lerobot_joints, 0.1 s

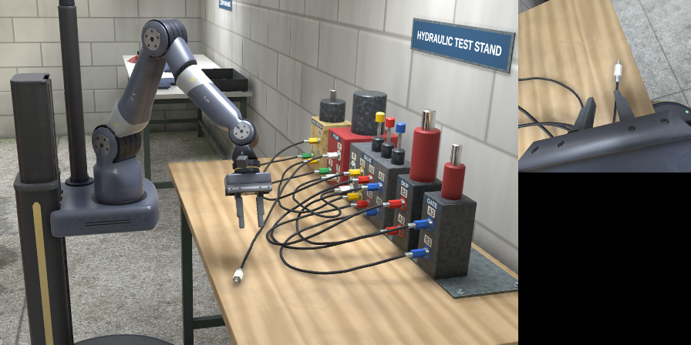R joints 46 37 90 -36 37 72, 368 -431 112, -1 -50 -87, -100 3 0, 36. Torso joints 515. Base. Camera 45 -1804 694, 23 92 -30, 97 -23 2
{"j1.pos": 45.8, "j2.pos": 36.6, "j3.pos": 89.8, "j4.pos": -36.0, "j5.pos": 37.4, "j6.pos": 71.6, "grip.pos": 33, "t1.pos": 514.7, "forward.pos": 0.0, "left.pos": 0.0, "turn_left.pos": 0.0}

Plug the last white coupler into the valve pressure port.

{"j1.pos": 50.3, "j2.pos": 41.7, "j3.pos": 85.0, "j4.pos": -37.3, "j5.pos": 39.6, "j6.pos": 77.0, "grip.pos": 33, "t1.pos": 514.7, "forward.pos": 0.0, "left.pos": 0.0, "turn_left.pos": 0.0}
